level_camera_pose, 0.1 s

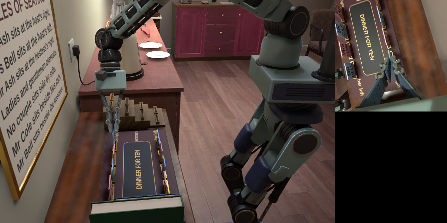R -170 472 789, 4 92 -38, -99 0 -12, 2. Base. Camera 483, 1 46 89, 100 -1 0
R457618447504592462401500488002 B500500500

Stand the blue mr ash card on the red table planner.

R457619447504592462401500488000
